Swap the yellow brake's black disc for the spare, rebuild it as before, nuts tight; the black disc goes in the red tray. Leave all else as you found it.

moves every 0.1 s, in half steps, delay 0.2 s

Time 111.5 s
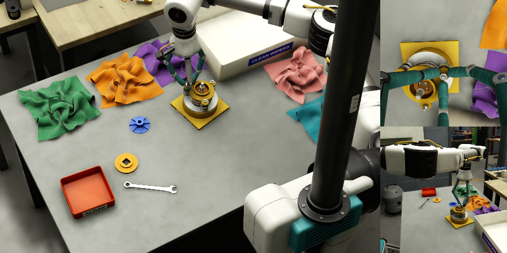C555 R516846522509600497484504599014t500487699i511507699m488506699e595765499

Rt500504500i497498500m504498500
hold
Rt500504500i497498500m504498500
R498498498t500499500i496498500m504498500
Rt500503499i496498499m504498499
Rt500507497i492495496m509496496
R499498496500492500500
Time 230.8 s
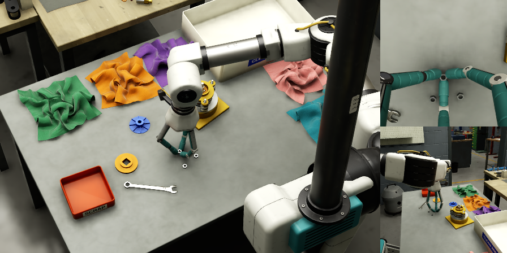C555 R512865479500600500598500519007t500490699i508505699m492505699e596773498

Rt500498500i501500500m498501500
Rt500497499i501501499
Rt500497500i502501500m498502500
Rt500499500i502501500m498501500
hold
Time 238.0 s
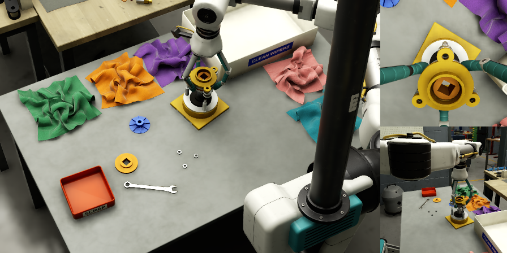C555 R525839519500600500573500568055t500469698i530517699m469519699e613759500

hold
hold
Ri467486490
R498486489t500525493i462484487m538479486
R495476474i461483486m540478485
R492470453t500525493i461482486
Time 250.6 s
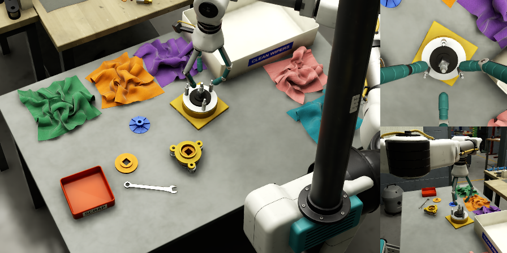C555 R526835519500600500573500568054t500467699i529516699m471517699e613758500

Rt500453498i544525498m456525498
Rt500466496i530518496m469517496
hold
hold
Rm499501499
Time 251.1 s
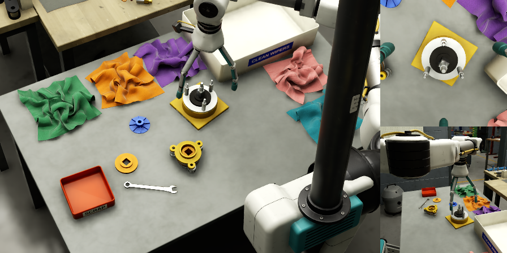C555 R526835519500600500573500568170t500409701i579546701m421546701e613758500

Rt500502499i499499499m501500499
Rt500508500i494496500m506497500
R498500498t500511500i490494500m510494500
R498502498t500512500i490494500m510494500
R500504498t500511500i491495500m509495500
R500504498t500511500i491495500m509495500
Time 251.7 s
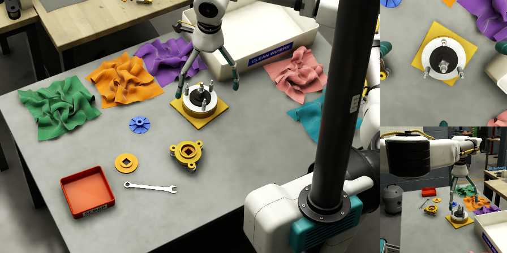C555 R526835519500600500573500568163t500412700i576544700m424544700e613758500

R500504498t500511500i491495500m509495500
R498504498t500511500i491495500m509495500
R498504498t500511500i491495500m509495500
Rt500511500i491494500m510494500
R500504498t500511500i491494500m510494500
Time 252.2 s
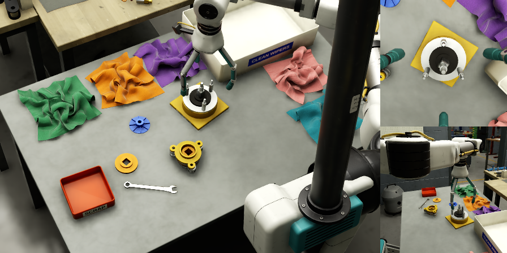C555 R526837519500600500573500568127t500431700i560535700m439535700e613759500

R500508498t500511500i490494500m510494500
R500514498t500511500i490495500m510494500
R498518498t500512499i490494500m510494500
R499520496t500512487i490494493m510494492
R499522496t500512477i490494483m511494482
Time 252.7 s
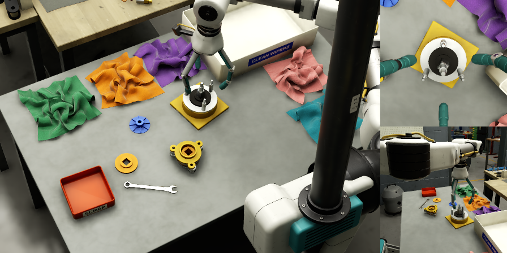C555 R526839519500600500573500568089t500450700i545526700m455526700e613759500

R500522498t500512472i490494472m510494471
R500520498t500505489i493496483m507496484
R498520498t500502499i497498499m503499499
R498514498t500502496i499500494m501500495
Rt500500499i500500498m500500498
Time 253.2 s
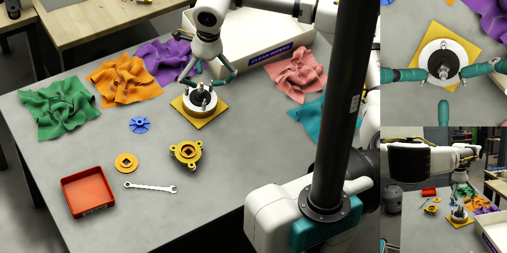C555 R526843519500600500573500568048t500470671i527515673m474515673e613762500

Rt500501499i498499497m502499497
Rt500501498i499499497m501499497
Rt500500499i499500499m500500499
Rt500501499i498499499m501499499
Rt500497500i502502500m497501500
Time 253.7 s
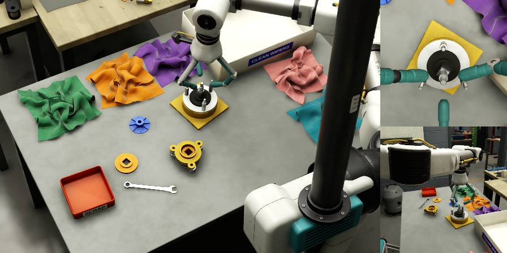C555 R526845519500600500573500568043t500472669i524514670m476514669e613763500

Rt500501499i499499499m501499499
Rt500502499i499499499m502499499
R500508498i498498499m503499499
R498526498t500504497i496498496m504498496
R498546498t500499499i501501498m498501499
R497556497
R497558497
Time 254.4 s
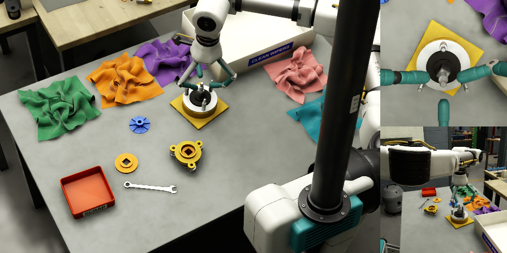C555 R526848519500600500573500568037t500475667i521512667m479512667e613764500

R498556498
R498546498
R500536498
R500522498
hold
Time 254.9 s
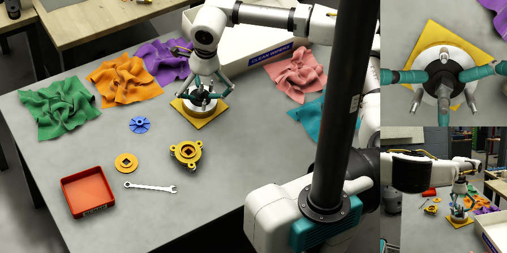C555 R526860519500600500573500568043t500472667i524514667m475514668e611769500

hold
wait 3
Rt500504501i496498501m505497500
hold
Rt500505500i496497500m505497500
Rt500505500i495497500m505497500
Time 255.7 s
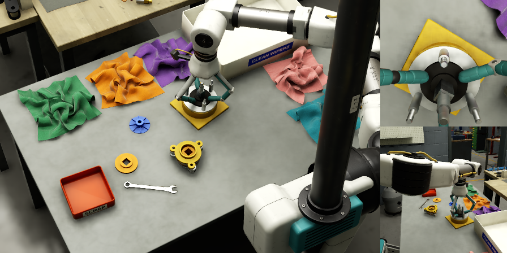C555 R526862519500600500573500568041t500473667i523514667m477514668e611771499

Rt500505500
Rt500500501i499499499m501500499
Rt500502498i496498497m504498497
Rt500504497i493496496m507496496
R498500498
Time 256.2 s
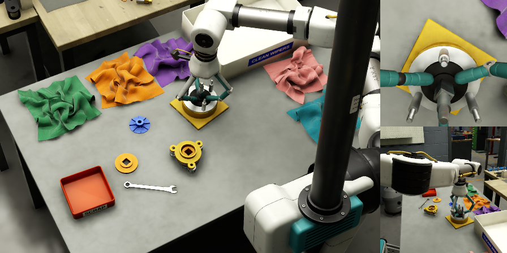C555 R526862519500600500573500568031t500479668i520511668m481511668e611771499

Rm506497498
Rm505497498
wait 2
R500500498
R500502498
hold
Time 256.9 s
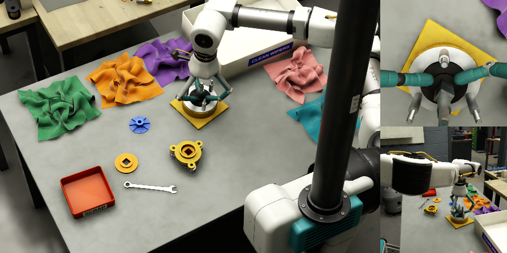C555 R526862519500600500573500568029t500479666i519511667m482510667e611771499

R500504498
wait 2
R500496498
R500488498
R500480498
R498476498
R498472498i496498498
R497472497
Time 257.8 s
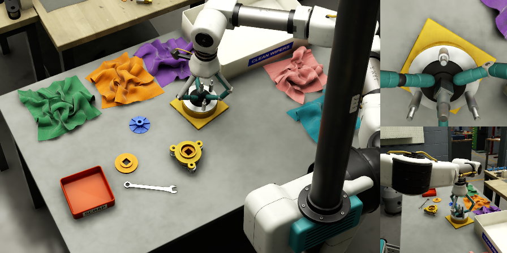C555 R526861519500600500573500568027t500481666i518510667m483510667e611771499

R498466498
R498460498
R498450498i495497498
R498448498
R498460498
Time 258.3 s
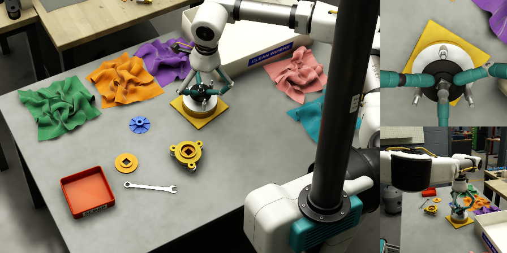C555 R526854519500600500573500568027t500481666i518510667m483510667e612768500

hold
hold
hold
R498482498
R498468498
R499456496
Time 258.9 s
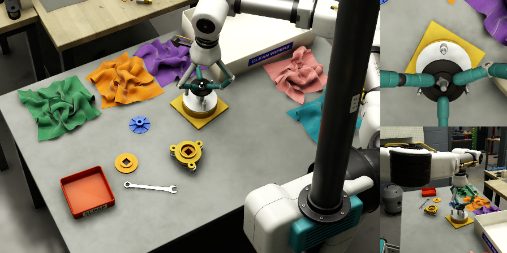C555 R526849519500600500573500568027t500481666i518510667m483509667e612765500

R496452491
R478456477
R460464459e469482501
R443476441
R432486428
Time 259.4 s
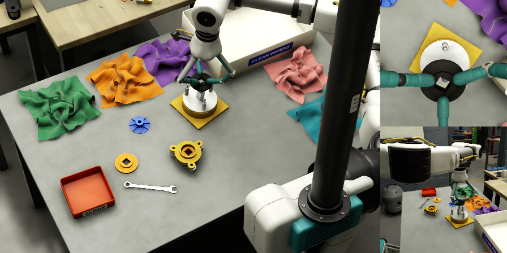C555 R525842518500600500574500568027t500481666i518510667m483509667e612762500

R427494423500496500500
R425496420500492500500
R425496420500488500500
R426496418500486500500
R426498418500486500500
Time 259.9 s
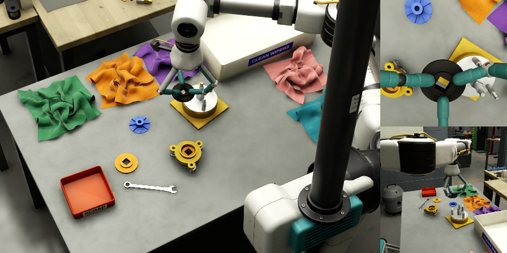C555 R511839505500600500572500569027t500481666i518510667m483509667e600760500

R423498420500486500500
R423498420500486500500
R423498420500486502500
R425498420500486502500
R425498420500486502500
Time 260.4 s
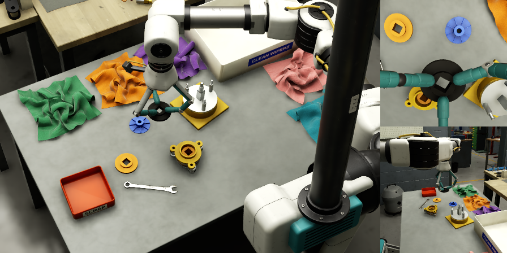C555 R496839488500600500565500576027t500481666i518510667m483509667e584761497

R425498420500486500500
R425498420502486500500
R425498420502486500500
R425496420502486502500
R425496420500486502500
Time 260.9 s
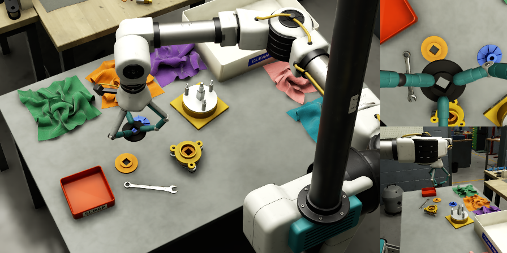C555 R480839472500600500557500582027t500481666i518510667m483509667e567761490

R423498420500486502500
R426504418500488500500
R425510420500488500500
R430526425500486500500
R437544433502486502500
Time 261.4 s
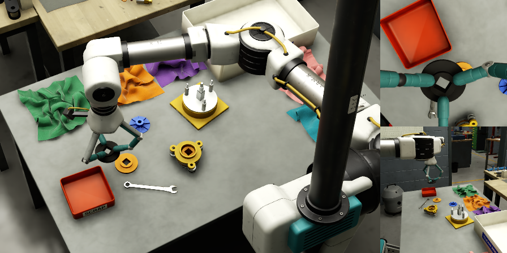C555 R464839456500600500549500587027t500481666i518510667m483509667e550762480

R452566447502486502500
R465582462502486502500
R480584477500486500500
R492578488500486500500
R499552496
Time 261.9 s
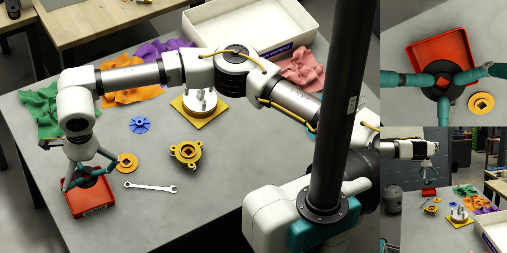C555 R452849444500600500540500592027t500481666i518510667m483509667e538767468

hold
R502508498
hold
hold
hold
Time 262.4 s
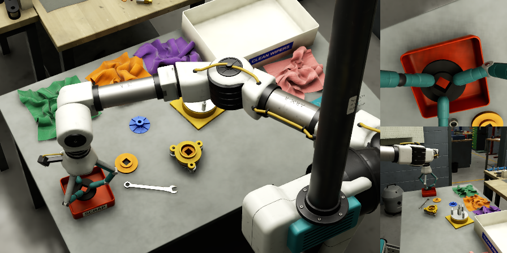C555 R451860442500600500534500594027t500481666i518510667m483509667e537773465

hold
hold
R502496500
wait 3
R503516497
R503532497
R503546497
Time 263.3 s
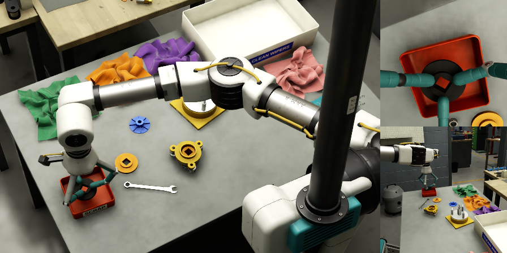C555 R451860443500600500534500594027t500481666i518510667m483509667e537773465

R502546498
R502538498
R502528498
R502516498
hold
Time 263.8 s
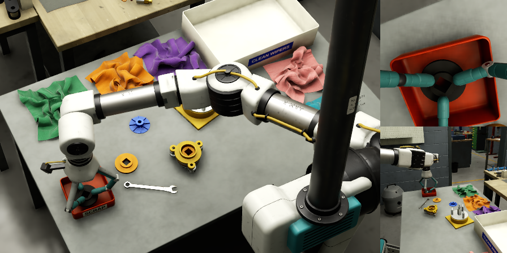C555 R452869442500600500534500594027t500480666i518510667m483509667e537777464

hold
R500502500i497498498m503498499
Rt500501500i499499500m501499500
Rt500499500i501500500m499500500
Rt500498500i501501500m499501500
Rt500497500i502501500m498501500
Rt500497500i503502500m497502500
Rt500494501i507504501m493504501
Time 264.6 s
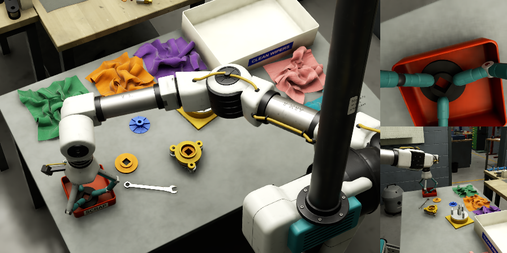C555 R452870442500600500534500594028t500479665i517510667m482509667e537778463

Ri508505501m492505501
Ri507504501m493505501
Rt500499501
Rt500499501
hold
